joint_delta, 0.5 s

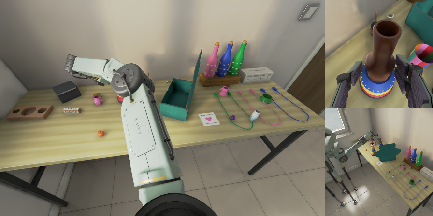R joints -25 108 -117 54 -104 96 105, 811 402 113, 59 -43 -68, -54 -84 6, 62. Torso joints 613. Base. Camera 236 20 547, 70 17 -69, 24 -97 0

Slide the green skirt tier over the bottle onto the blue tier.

R495505503499503508499506 B500500500
